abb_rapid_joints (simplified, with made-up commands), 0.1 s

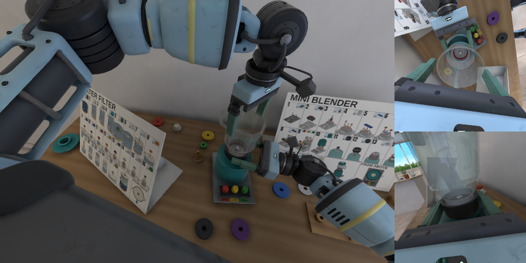R joints 75 31 -67 83 -29 44 -99, 515 15 142, -2 100 0, 100 2 1, 79. L joints 135 13 -98 85 -73 88 130, 515 19 272, 1 0 -100, -87 50 0, 110. Torso joints 396. Base. Head 22 48. Camera 191 29 558, 62 25 -74, 37 -93 0
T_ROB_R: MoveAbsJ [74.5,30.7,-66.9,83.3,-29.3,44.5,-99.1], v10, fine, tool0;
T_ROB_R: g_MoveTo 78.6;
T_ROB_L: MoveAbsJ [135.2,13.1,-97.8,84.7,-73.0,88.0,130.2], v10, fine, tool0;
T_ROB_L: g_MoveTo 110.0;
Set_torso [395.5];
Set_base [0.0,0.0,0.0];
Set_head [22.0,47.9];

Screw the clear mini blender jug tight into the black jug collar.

T_ROB_R: MoveAbsJ [74.6,30.7,-66.9,83.4,-29.2,44.5,-98.9], v10, fine, tool0;
T_ROB_R: g_MoveTo 72.3;
T_ROB_L: MoveAbsJ [137.3,12.8,-100.4,84.7,-70.8,86.4,157.5], v150, fine, tool0;
Set_base [0.0,0.1,0.0];
